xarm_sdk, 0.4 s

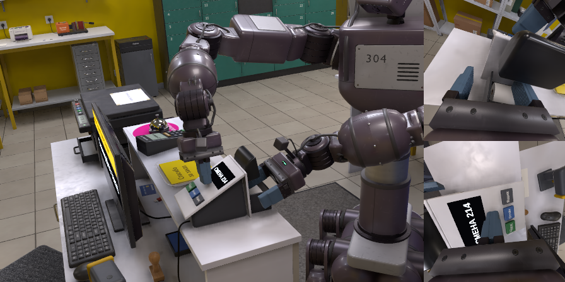R 694 -350 99, 18 18 -97, 67 -74 -1, 0. L 645 -240 57, 61 -70 -39, -71 -69 13, 75. Camera 1548 104 585, -83 -42 -38, -42 91 -8
right.set_servo_cartesian([694.5, -350.5, 99.4, -179.5, -14.7, 42.0])
right.set_gripper_position(0)
left.set_servo_cartesian([644.9, -240.0, 57.0, 160.9, -65.8, -28.2])
left.set_gripper_position(677)

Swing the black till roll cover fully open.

right.set_servo_cartesian([694.5, -350.3, 71.4, -179.4, -14.5, 42.1])
left.set_servo_cartesian([659.8, -234.1, 50.4, 163.8, -62.1, -30.8])
